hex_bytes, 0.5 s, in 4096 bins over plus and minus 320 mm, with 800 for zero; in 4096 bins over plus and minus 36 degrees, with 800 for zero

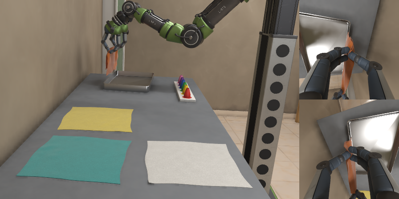R -179 206 1768, -14 99 2, 98 14 -14, 0, tips 0 -5 142, 12 7 144, -12 7 144. L -197 204 1577, -14 99 1, -99 -14 4, 0, tips 0 6 142, 12 -7 144, -12 -8 144. Base. Camera 397, 1 28 96, 100 -5 0

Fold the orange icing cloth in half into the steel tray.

80083383C800800800FFF8008008008008008008008008008087CA83A800800800FFF800800800800800800800800800800800800
